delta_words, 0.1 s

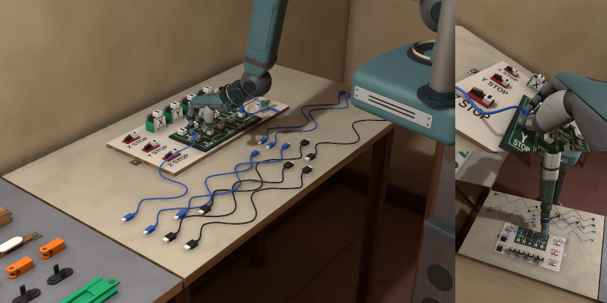R -89 816 1565, -30 95 -1, -74 -23 64, 1, tips 16 35 125, 16 57 125, 7 45 63. Base. Camera 867, 0 49 87, 100 1 0

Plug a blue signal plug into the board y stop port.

R right 5 down 2 near 1 tipaway 0 close 1t501514496i502487495m500500500 B500500500
